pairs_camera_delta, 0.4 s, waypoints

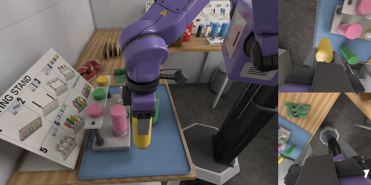R 200 -438 729, 1 76 65, 67 -49 55, 94. L 9 79 396, 1 76 65, -5 -65 76, 53. Camera 529, -1 -76 -66

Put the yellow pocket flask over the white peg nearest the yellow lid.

R: position x=+0 y=+0 z=+0 | L: position x=-24 y=-107 z=-9 rotation rx=+0.1 ry=+0.1 rz=-0.1 grip=-10
